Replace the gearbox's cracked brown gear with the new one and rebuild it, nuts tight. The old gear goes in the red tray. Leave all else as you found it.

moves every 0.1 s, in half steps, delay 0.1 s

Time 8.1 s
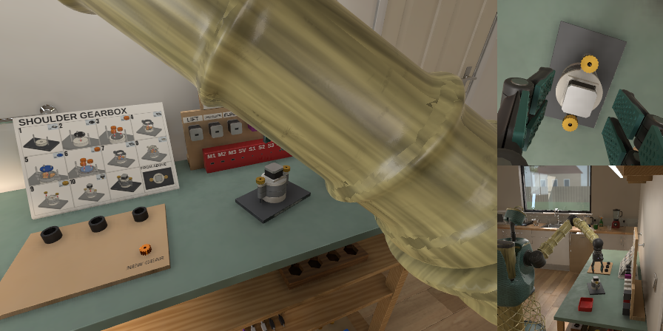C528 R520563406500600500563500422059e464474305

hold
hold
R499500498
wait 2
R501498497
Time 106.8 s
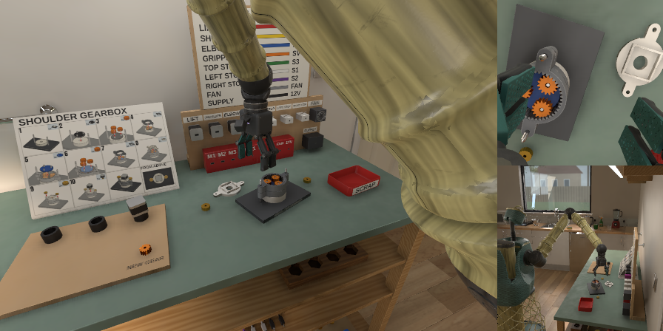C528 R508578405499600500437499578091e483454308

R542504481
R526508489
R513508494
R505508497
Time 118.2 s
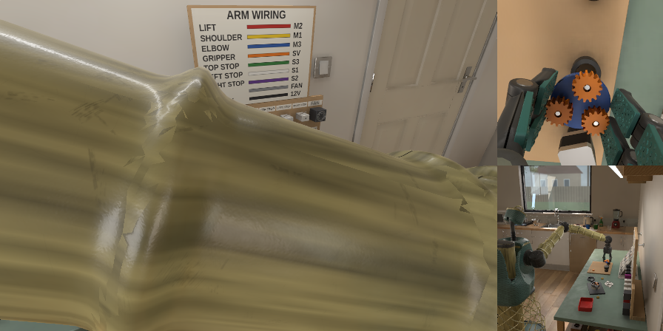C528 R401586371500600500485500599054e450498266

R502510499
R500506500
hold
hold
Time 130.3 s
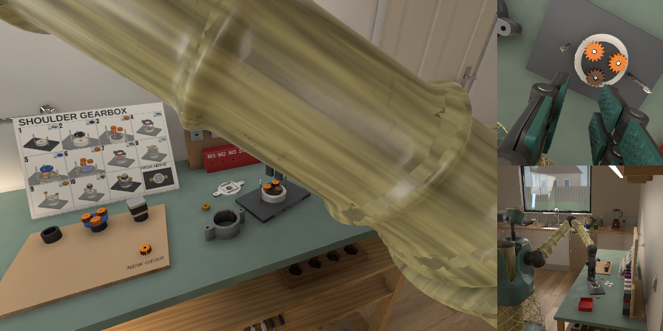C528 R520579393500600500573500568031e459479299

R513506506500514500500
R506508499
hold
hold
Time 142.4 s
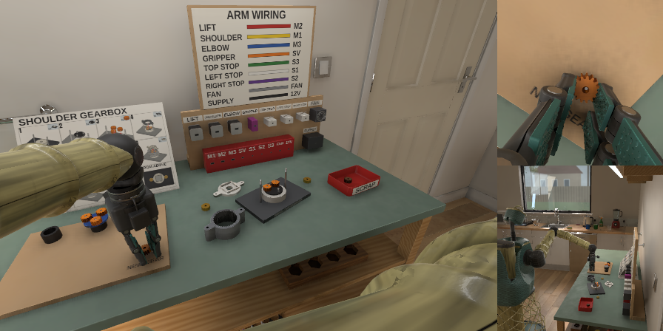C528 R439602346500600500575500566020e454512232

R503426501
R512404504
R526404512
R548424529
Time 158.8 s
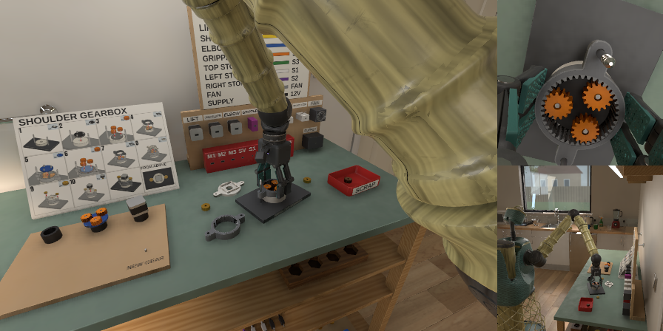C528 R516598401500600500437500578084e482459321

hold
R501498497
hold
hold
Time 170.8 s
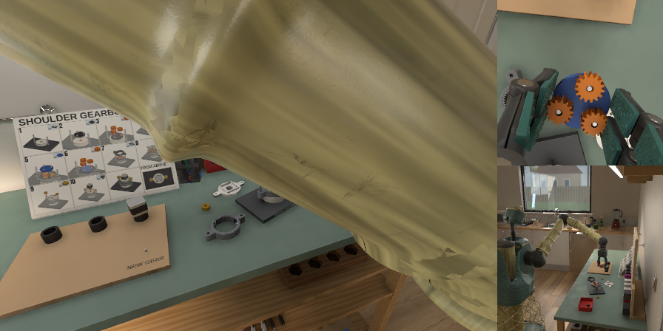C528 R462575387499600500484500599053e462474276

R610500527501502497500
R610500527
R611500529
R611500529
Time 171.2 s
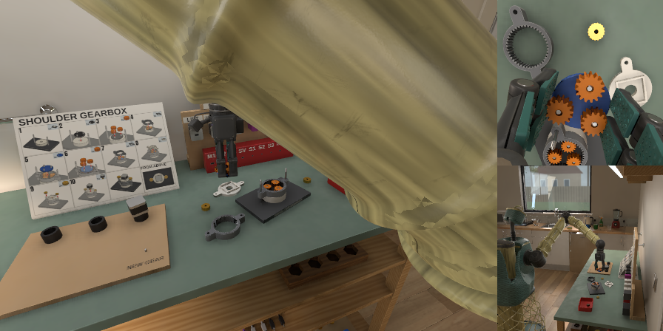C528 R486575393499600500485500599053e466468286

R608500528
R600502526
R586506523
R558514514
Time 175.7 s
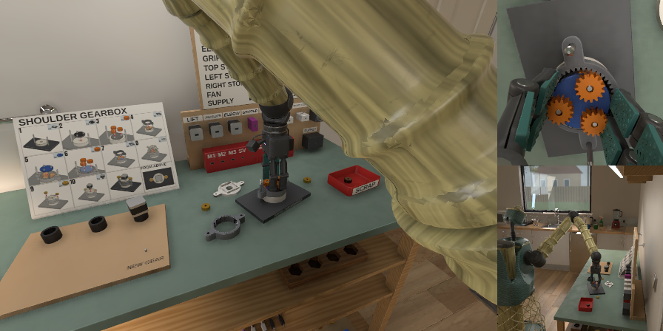C528 R516592401500600500477500597053e474464314

hold
R500500500
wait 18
R500500500500500500512
hold
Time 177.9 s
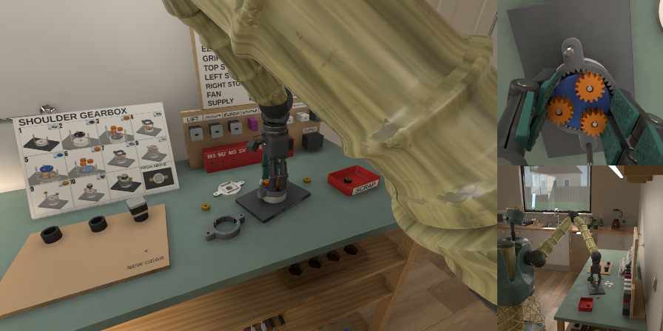C528 R516592401500600500477500597054e474464314

hold
R501500497
hold
hold
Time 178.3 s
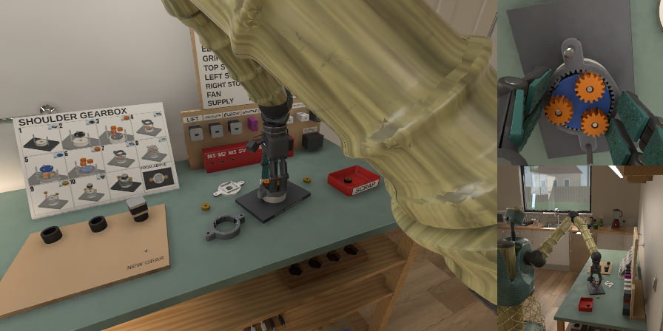C528 R516592401500600500477500597065e474464314

hold
R500484500
R500466500
R502448499
R500440496500498500526
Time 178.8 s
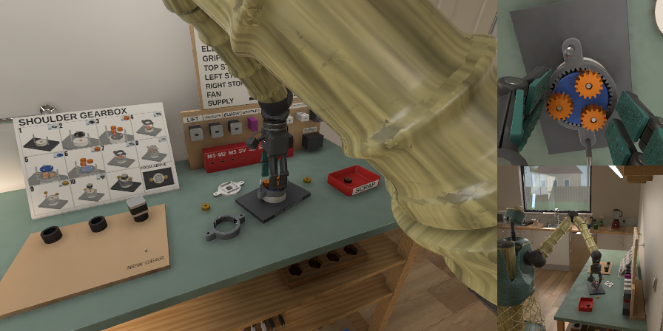C528 R516587401500600500477500597065e474462310

R487442487500494500500
R472454473500490500500
R450472453500482500500
R434490437500474500500e492494418
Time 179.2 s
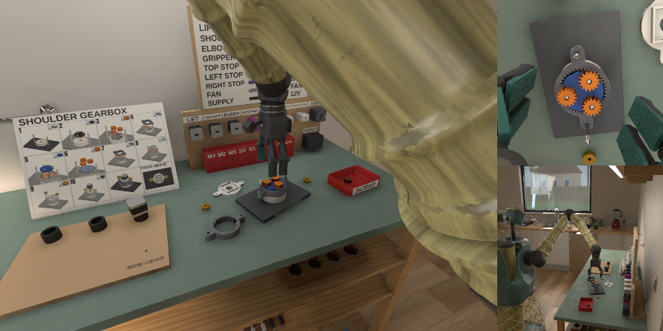C528 R512576396500600500472500596091e475459297

R426498428500470500500e493498411
R422500426500470500500
R423500427498470501500
R429504429498470501500
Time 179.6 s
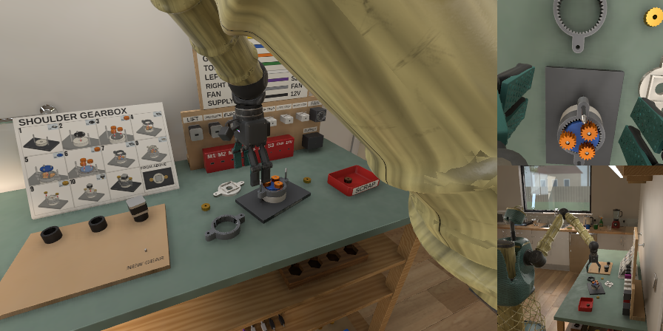C528 R495576381500600501451500587091e474459277

R440518440498474501500
R454536455498480501500
R473558474
R486570488
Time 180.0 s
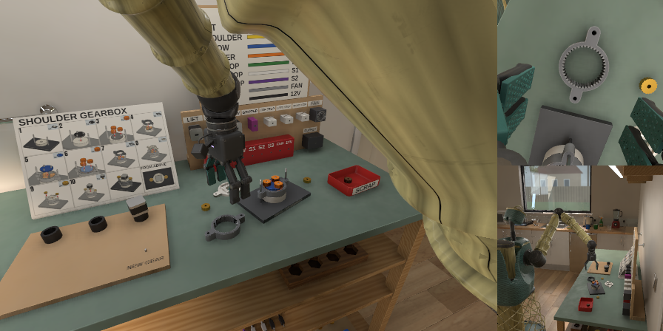C528 R483582370500600500437500577091e473460270

R495558496
R499538498
R503520498e493508511
R502510499e496506505
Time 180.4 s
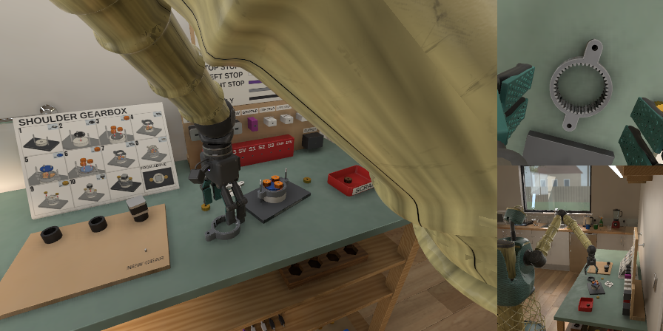C528 R482593369500600500437501577091e470463275

R500504500e498502501
hold
hold
hold
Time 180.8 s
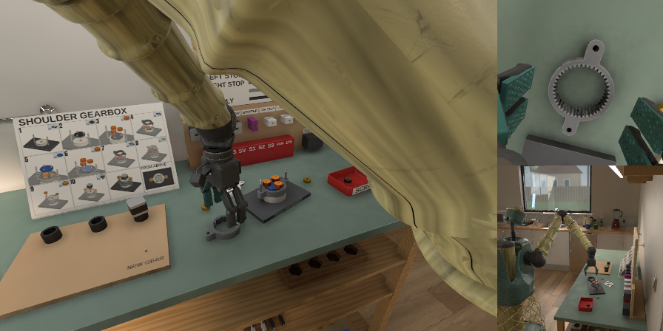C528 R482594369500600500437500577092e470464275

R500524500
R500548500
R500554500
R500542500
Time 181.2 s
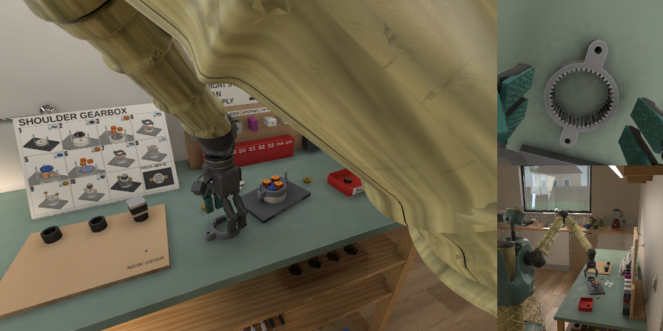C528 R482602369500600499437501577091e467466280

R502524499
R502512499
R502506499
hold
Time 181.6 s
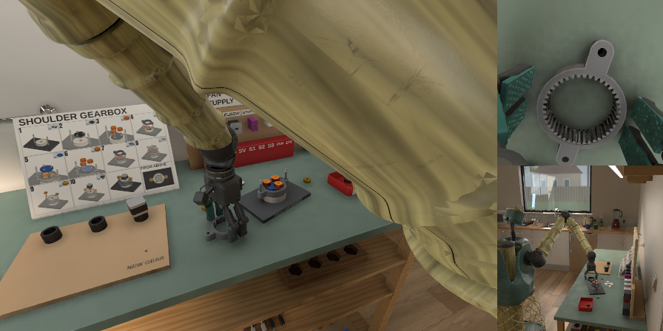C528 R482606369500600500437500577091e466468283

hold
R500498500501500502472
hold
hold
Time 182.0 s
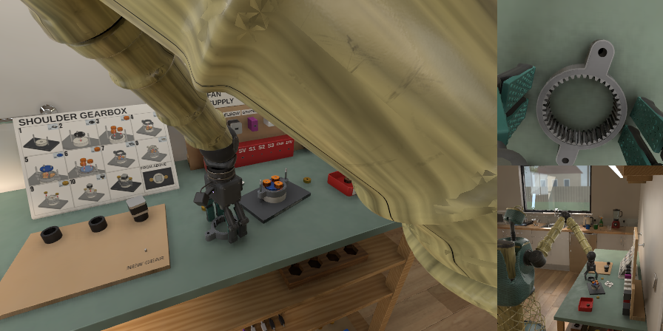C528 R482606369499600500437500577074e466467283

hold
hold
hold
R500476500
R500450500
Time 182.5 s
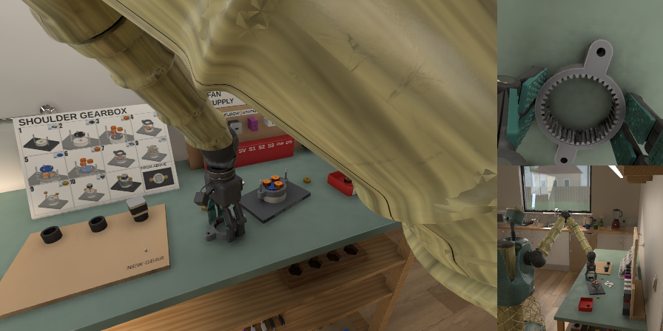C528 R482606369499600500437500577073e466467283

R501424497
R504408500
R513406511
R526414524499500498500
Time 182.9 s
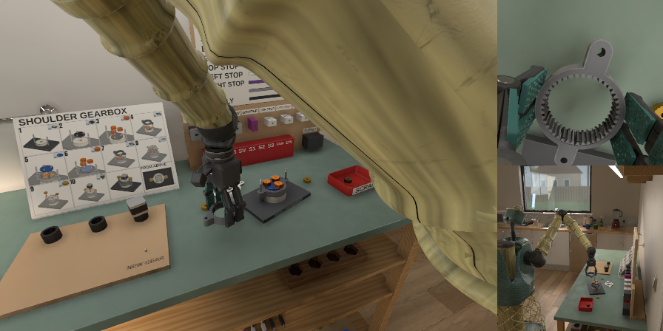C528 R483589369499600500437499577073e473460273

R546442545
R563472562e509486560
R573492570e507490580
R573498570e512488586
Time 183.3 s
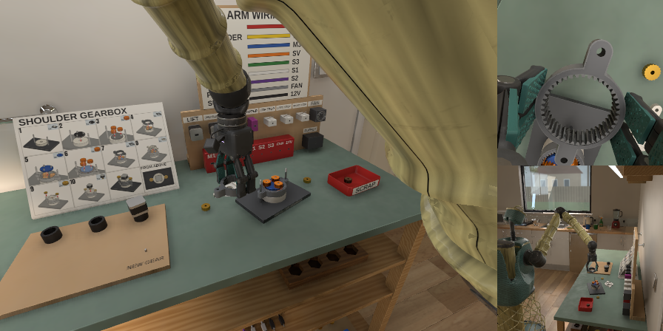C528 R494578380499600499437500577073e477455284

R575500569502502499500e516488588
R574500568
R564500559
R552502548
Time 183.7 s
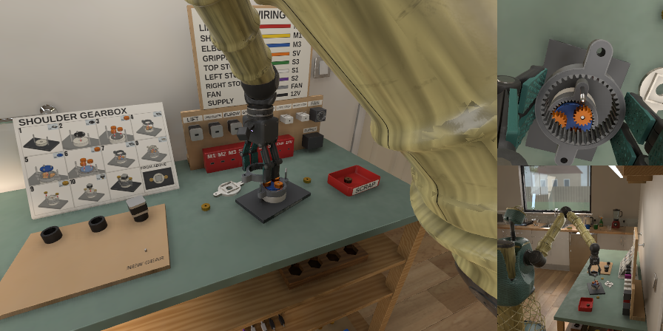C528 R508578393499600499437500578073e480453298

R535506530
R519510516
R509512506
R503510501
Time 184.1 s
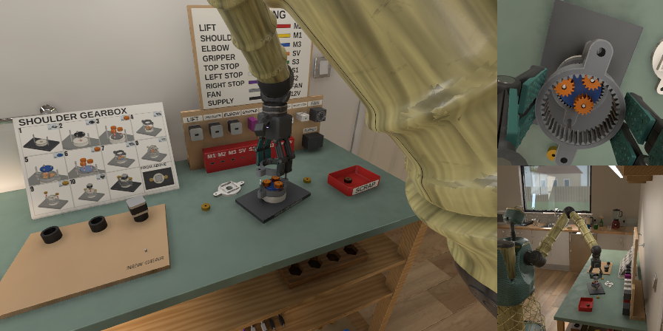C528 R516580401500600500437500578073e483453309

hold
hold
hold
R500502500
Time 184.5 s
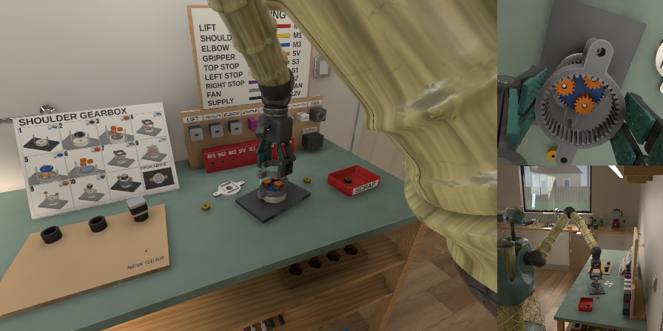C528 R516581401500600500437500578073e483453310

R500506500500498500500
R500508500
R502510499
R502510499
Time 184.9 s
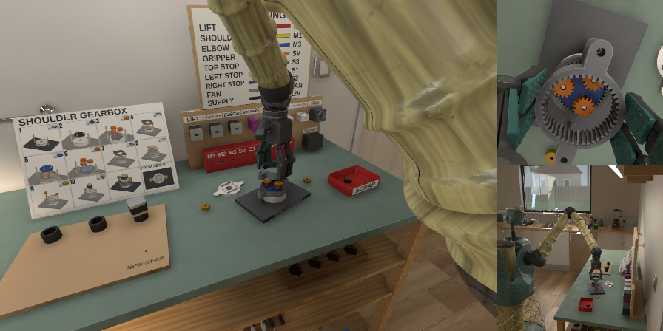C528 R516583401500600500437500577073e483454311

R500510500
R500508500
R502510499
R501510497
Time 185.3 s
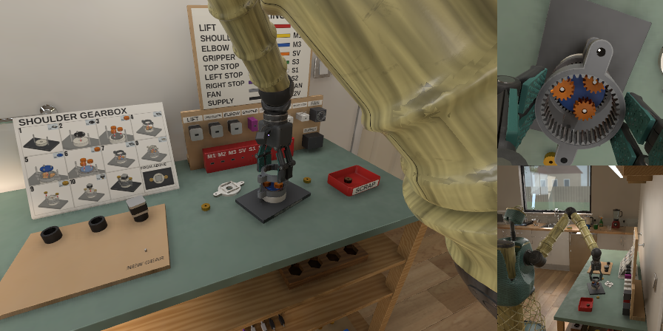C528 R516585401500600500437500577073e483454313

R499510498
R500510500
R502510499
R502510499
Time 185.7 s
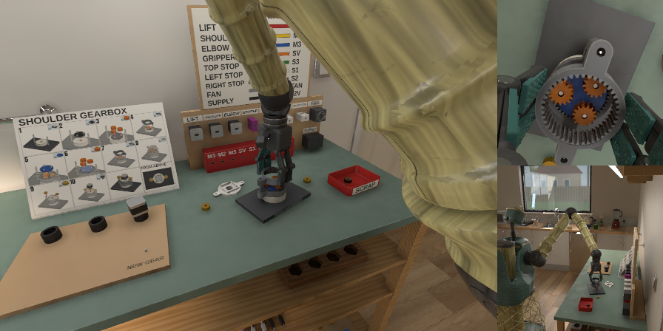C528 R516588401500600500437500577073e483455314

R501508497
R501508497
R502510499
R502514499
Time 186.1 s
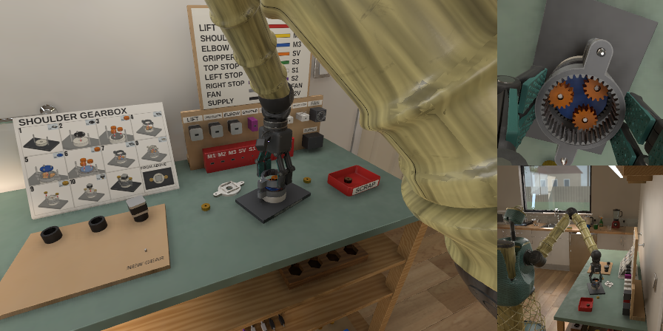C528 R516589401499600500437499577073e484455316

R502518499
R501520497
R500500500499500498500
hold
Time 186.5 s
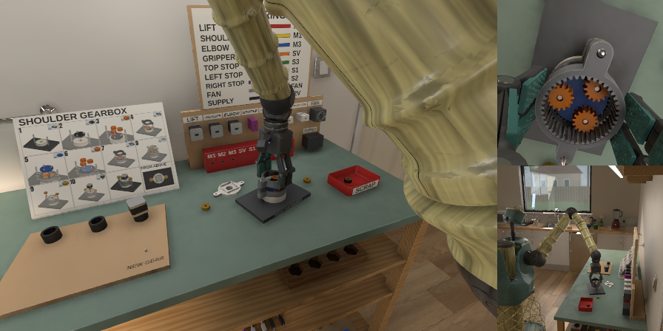C528 R516589401498600500437499578073e484454316

hold
hold
hold
hold
R502496499500500496500
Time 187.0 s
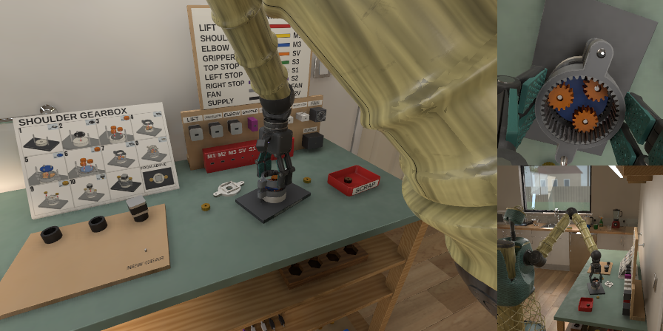C528 R516589401499600500437499577073e484455316

R502490499
R501488497
R502490499499500498500
hold
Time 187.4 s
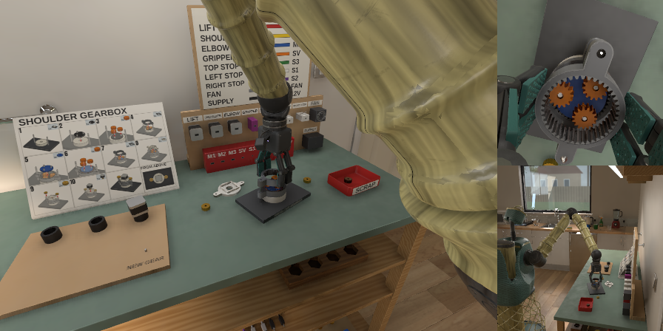C528 R516588401501600500437501577073e482456314

hold
hold
R501500497
R501504497
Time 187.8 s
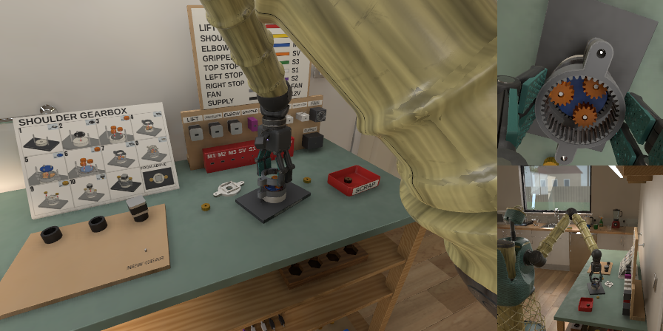C528 R516588401501600499437501577073e482456314

R501508497
R501510497500500500500
R501510497
R501510497
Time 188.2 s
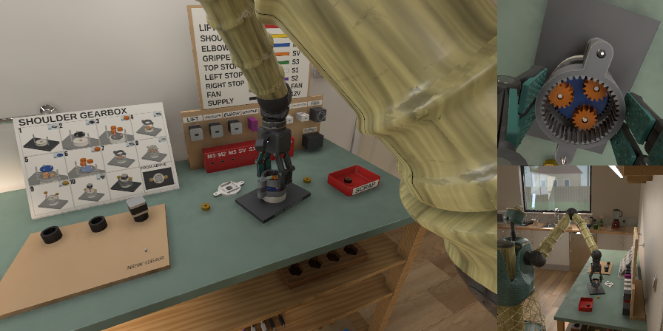C528 R516590401501600500437501577073e482456315

R501510497
R501508497
R501508497
R502510496
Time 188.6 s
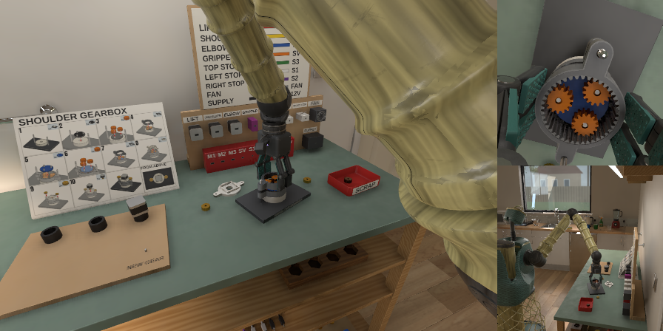C528 R516592401502600500437501577073e481457316

R502508496
hold
R501498497
hold
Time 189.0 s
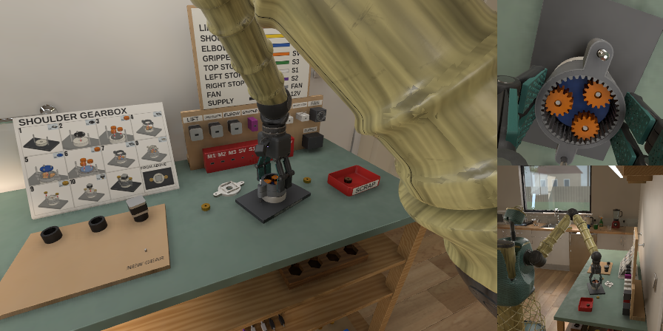C528 R516592401502600500437501577073e481457316

hold
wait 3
R501498497500500500519
hold
hold
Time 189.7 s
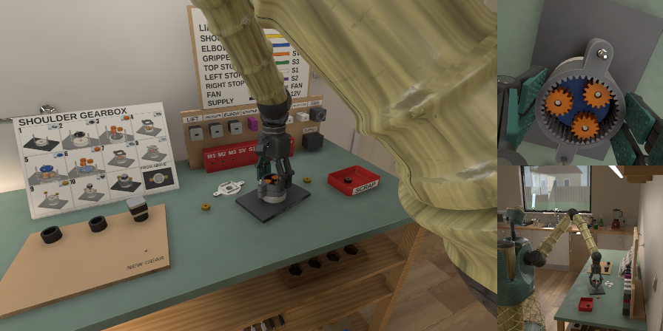C528 R516592401502600500437501577082e481457316

hold
hold
hold
R502484499
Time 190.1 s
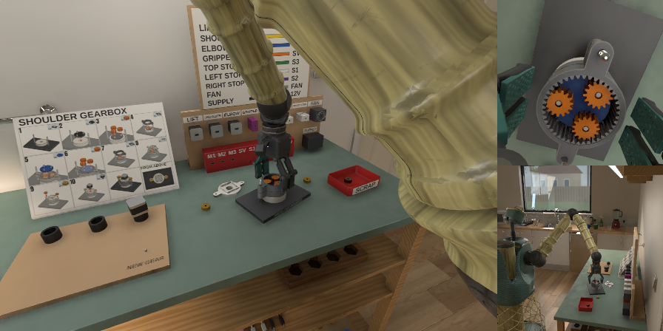C528 R516592401502600500437501577092e481457316

R502468499499500503500
R499448498
R496438500498500501470
R472442512500500500500
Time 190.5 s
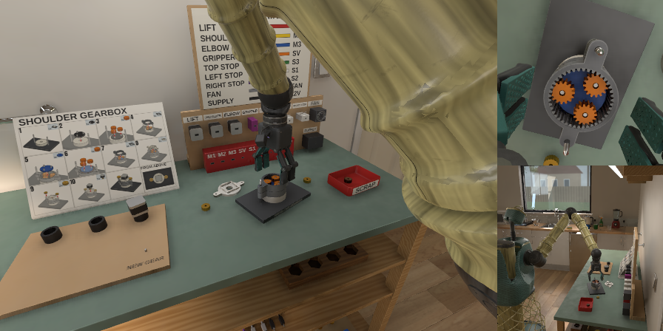C528 R516582401500600500437500577090e483454311

R445454524
R422474533
R410492536
R406500538499502503500
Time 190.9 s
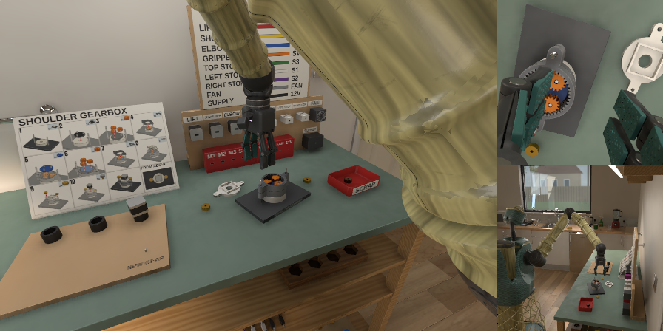C528 R500576407501600500437501577062e477458307

R409504539
R419518535
R431536528
R458554516
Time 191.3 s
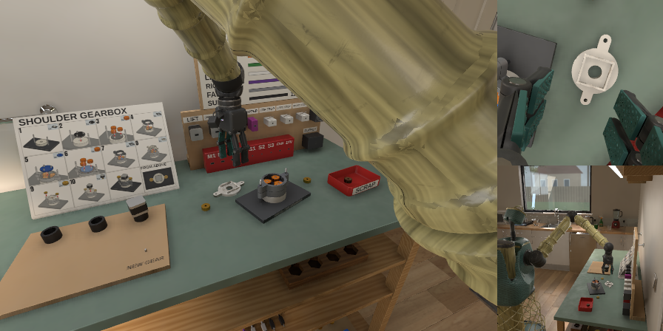C528 R482580415500600499437501578062e471466311

R487562506
R502550499
R503532498
R501516497
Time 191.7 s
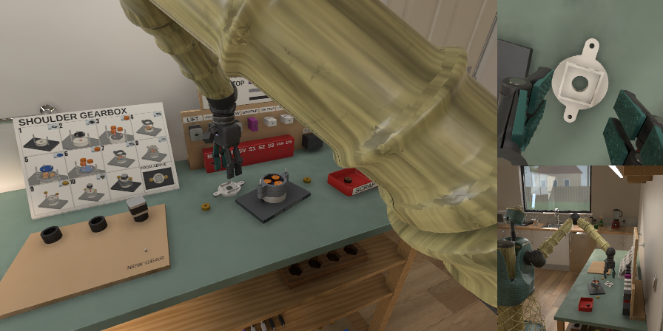C528 R481590416500600499437500578062e470469315

R501510497
hold
hold
hold
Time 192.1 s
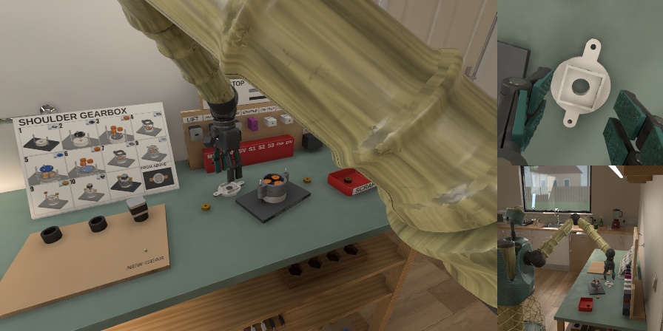C528 R481592416499600499437500578062e469470316

R502524499
R502548499
R500552500
R499540498
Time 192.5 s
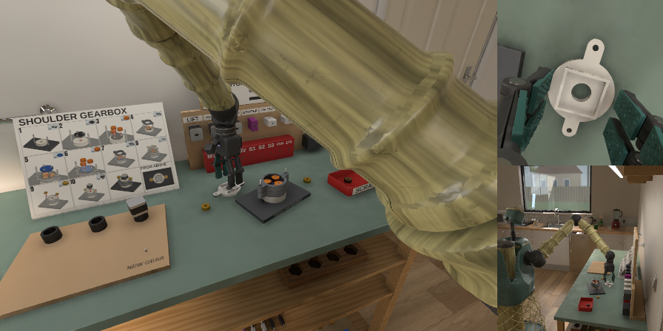C528 R481600416500600499437500578062e468473320

R501524497
R502512496
R503504498
hold
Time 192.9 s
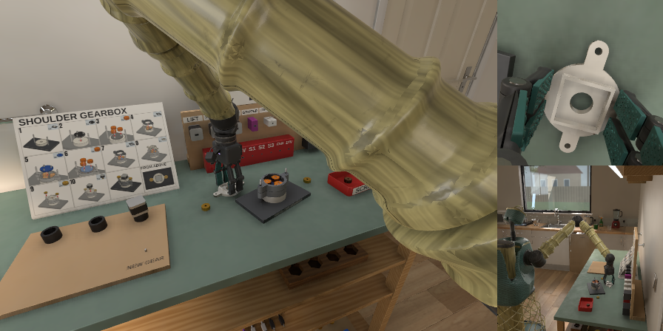C528 R481604416499600499437500578062e468475321

hold
R500498500500500500474
hold
hold
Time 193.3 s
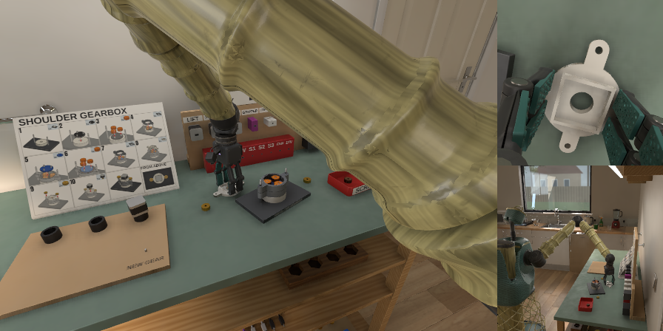C528 R481604416500600499437500578048e468475321

hold
hold
hold
R501482497
R501460497
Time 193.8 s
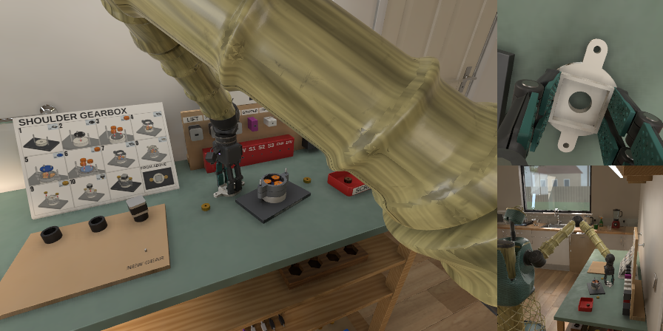C528 R481603416499600499437500578048e468474321

R501438497
R502424499
R500414500
R504414500
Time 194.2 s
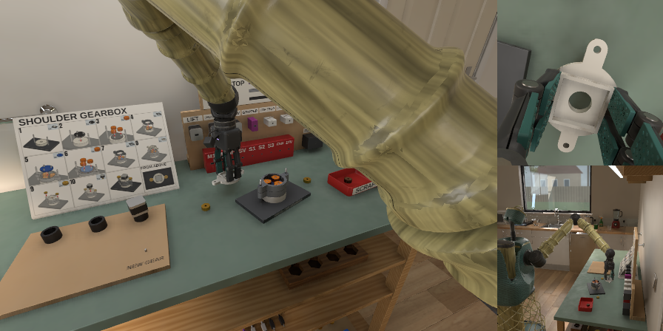C528 R481590416499600500437500578048e470470316

R528430488
R556450477
R579472468
R590490464
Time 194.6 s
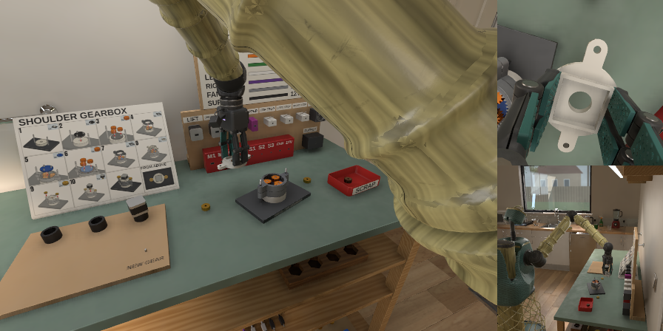C528 R489576413499600500437499578048e474463309

R592498463
R590500464501500497500
R580500470
R566500474
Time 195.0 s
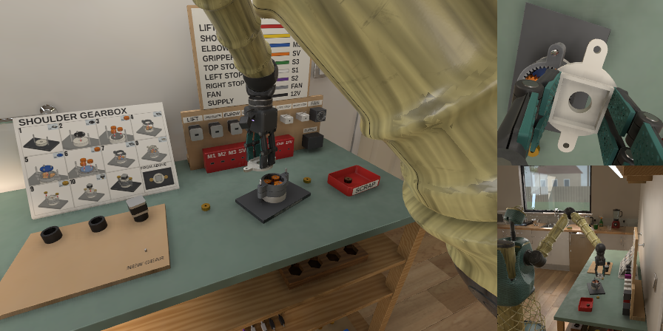C528 R511576404499600500437499578048e482454308

R543502483
R526508489
R511508495
R505508497
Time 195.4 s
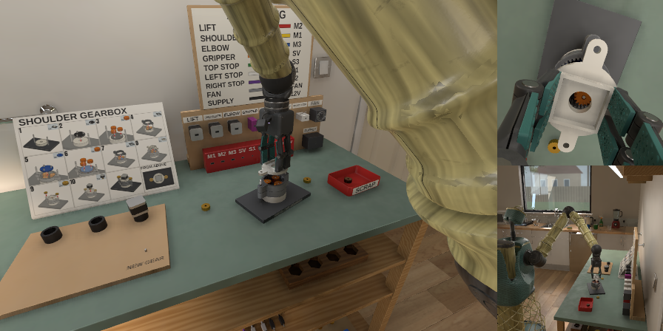C528 R517577402500600500437500578048e484452309

hold
hold
hold
R497500499
R496504498
